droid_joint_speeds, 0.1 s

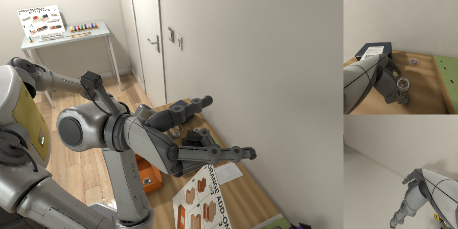R joints 41 49 12 137 -10 -105 121, 514 -506 691, 99 -10 12, -10 -100 -1, 74, tips 9 -10 133, 16 112 134, 6 47 81, -11 43 71. L joints 36 36 -67 90 0 -52 124, 695 108 20, 28 -49 -83, -87 -49 0, 40, tips 12 -12 134, 17 -90 136, 7 -47 80, -11 -43 71. Torso joints 849. Base. Camera 364 -690 908, 27 70 -66, 92 -39 -4

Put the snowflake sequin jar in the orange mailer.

[0.00, 0.00, 0.00, 0.00, 0.00, 0.00, 0.00, 0.29, 0.000, 0.000, 0.000, 0.000, 0.000, 0.000, 0.000, 0.000, 0.000, 0.000, 0.000, 0.000, 0.00, 0.00, 0.00, 0.00, 0.00, 0.00, 0.00, 0.66, 0.010, -0.030, 0.000, 0.000, 0.037, 0.000, 0.000, 0.000, 0.000, 0.000, 0.000, 0.000, 0.000, 0.000, 0.000, 0.00]
